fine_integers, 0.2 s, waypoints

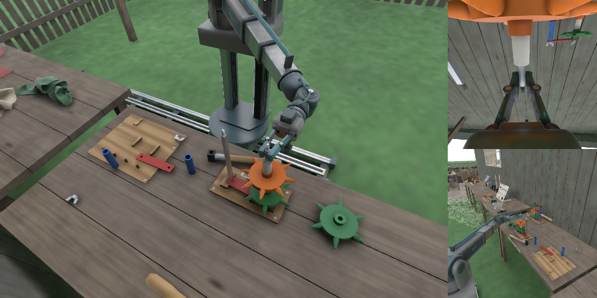R 757 515 991, 100 -8 2, 8 100 5, 11. Base. Camera 1124 645 1465, -53 -38 -76, -51 86 -7
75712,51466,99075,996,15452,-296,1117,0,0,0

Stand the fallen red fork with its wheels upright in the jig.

75648,51873,98775,934,15411,-377,0,13,-68,-1
